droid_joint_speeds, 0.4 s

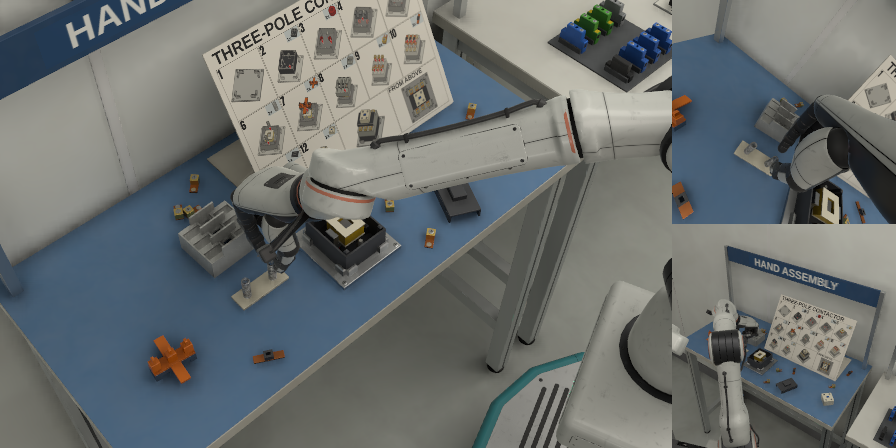R joints -25 14 97 -50 54 51, 666 196 66, 0 0 -100, 94 -34 0, 8, tips 22 45 177, 22 86 178, 8 62 105, -14 57 94, -30 56 85. Torso joints 337. Base. Camera 230 835 1115, 28 -55 -79, -89 -45 0

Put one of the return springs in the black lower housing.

[0.00, 0.04, 0.04, -0.01, -0.08, 0.06, 0.94, 0.000, 0.000, 0.000, 0.000, 0.000, 0.000, 0.000, 0.000, 0.000, 0.000, 0.000, 0.000, 0.000, 0.000, 0.000, 0.000, 0.000, 0.000, 0.000]
